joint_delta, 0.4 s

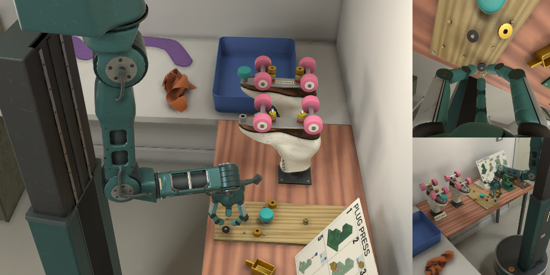R joints -23 -12 100 39 -78 101, 277 158 68, 0 0 -100, 12 -99 0, 24, tips 0 -20 152, 18 10 152, -18 10 153. Torso joints 830. Base. Camera 466 -884 1261, -18 75 -64, 98 22 -2

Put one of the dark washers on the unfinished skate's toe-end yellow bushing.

R510493493503500478499t500500500i499499500m500500500 B500500500
